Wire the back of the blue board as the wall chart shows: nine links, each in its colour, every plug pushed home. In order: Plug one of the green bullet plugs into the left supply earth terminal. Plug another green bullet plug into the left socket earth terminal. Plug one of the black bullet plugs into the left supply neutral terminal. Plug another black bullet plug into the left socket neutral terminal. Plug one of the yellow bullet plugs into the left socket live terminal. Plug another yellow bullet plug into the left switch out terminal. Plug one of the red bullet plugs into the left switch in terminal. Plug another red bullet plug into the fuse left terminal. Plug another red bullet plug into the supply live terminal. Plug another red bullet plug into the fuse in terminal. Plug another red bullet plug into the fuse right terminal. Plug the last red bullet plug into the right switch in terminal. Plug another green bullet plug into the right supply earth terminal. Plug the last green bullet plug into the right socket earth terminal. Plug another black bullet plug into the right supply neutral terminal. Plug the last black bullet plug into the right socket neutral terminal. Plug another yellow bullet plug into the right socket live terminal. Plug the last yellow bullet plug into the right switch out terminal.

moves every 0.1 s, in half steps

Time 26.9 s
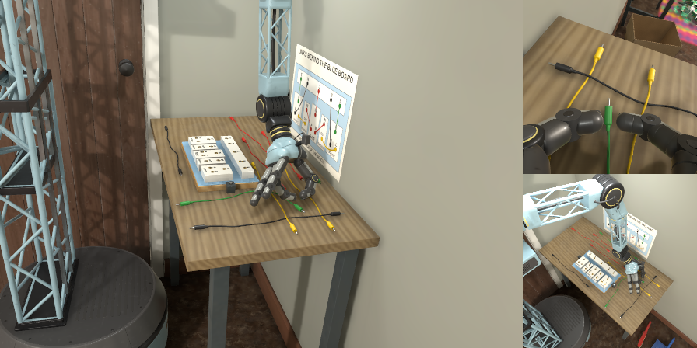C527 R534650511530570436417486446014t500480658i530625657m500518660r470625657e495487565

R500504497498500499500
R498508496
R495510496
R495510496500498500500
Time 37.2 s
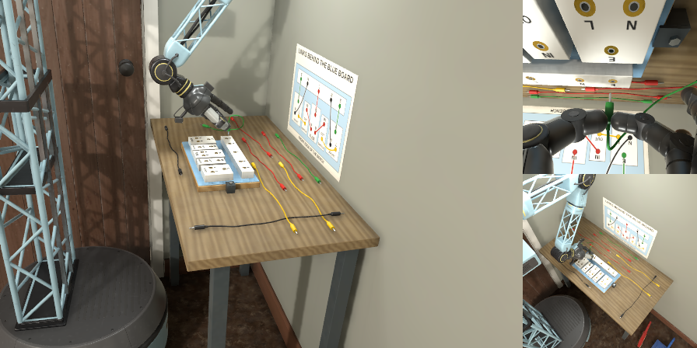C527 R478634599573566517476502597003t500485659i530594676m500511660r470599675e485490610

R498500499
hold
hold
hold
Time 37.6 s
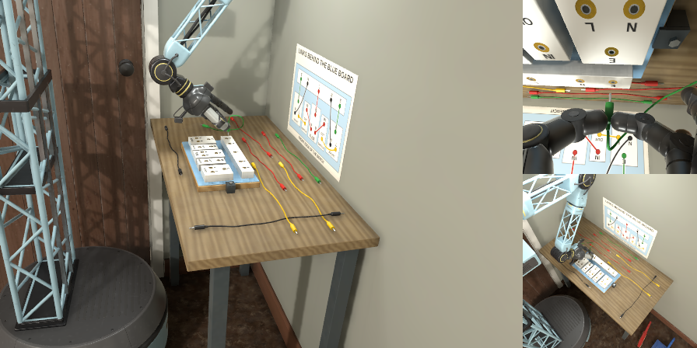C527 R478634599573566517476502597003t500485659i530594676m500511660r470599675e485490609

hold
hold
hold
hold
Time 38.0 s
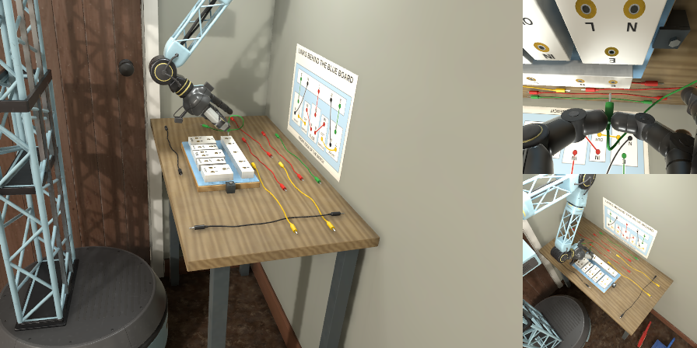C527 R478634599573566517476502597003t500485659i530594676m500511660r470599675e485490609

Rt500516488m500477486
hold
hold
hold
